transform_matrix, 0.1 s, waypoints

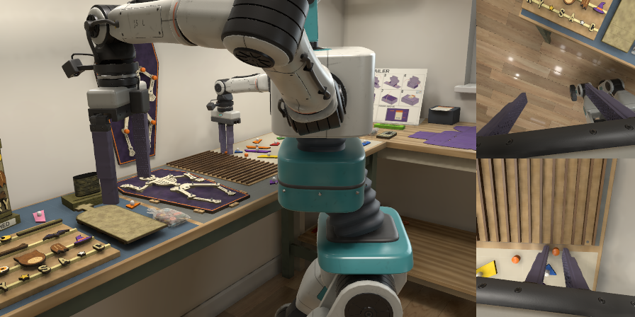R 422 -700 16, 0 0 -100, 80 -60 0, 29. L 360 362 237, 0 0 -100, 0 -100 0, 128. Base. Camera 31 1057 478, 19 -95 -27, -98 -18 -4
right matrix: 0.599 0.801 0.004 0.422 0.801 -0.599 0.000 -0.700 0.002 0.003 -1.000 0.016; gripper: 0.029
left matrix: 1.000 0.002 0.000 0.360 0.002 -1.000 0.000 0.362 0.000 0.000 -1.000 0.237; gripper: 0.128
base: 0.000 0.000 0.000

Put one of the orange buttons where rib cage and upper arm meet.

right matrix: 0.599 0.801 0.004 0.423 0.801 -0.599 0.000 -0.700 0.002 0.004 -1.000 0.017; gripper: 0.000
left matrix: 1.000 0.002 0.001 0.361 0.002 -1.000 0.000 0.362 0.001 0.000 -1.000 0.238
